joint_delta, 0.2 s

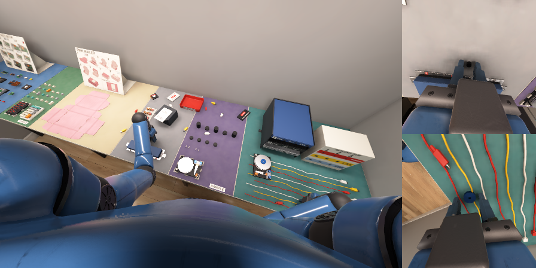R joints 65 -6 111 0 -105 -130, 216 -501 32, 0 0 -100, 91 -42 0, 44. L joints 24 17 82 0 -98 -37, 500 401 24, 0 0 -100, -22 -98 0, 26. Torso joints 730. Base. Camera 98 10 821, 52 7 -85, 14 -99 0

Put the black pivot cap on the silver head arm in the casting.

L500499494500507500500 B500500500
